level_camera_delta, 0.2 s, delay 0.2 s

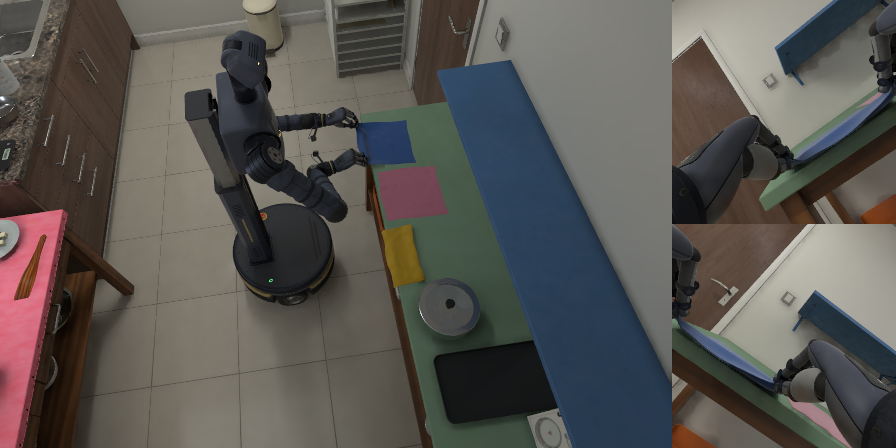R 27 1564 1234, 80 55 25, 52 -84 18, 0, tips 14 41 126, 22 50 126, 4 51 126, -12 47 122, -28 49 109. L -2 1564 1428, 83 55 1, -55 83 2, 0, tips 15 -40 126, 20 -50 125, 5 -50 126, -12 -47 122, -28 -49 110. Base. Camera 2378, -5 86 50, 100 6 0

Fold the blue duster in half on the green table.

R486483496498500516500t502511497i498493497m500497498r500500500l500501500 L486484499498500515500t502481493i499512495m500506497r500500500l500500500 B500500500
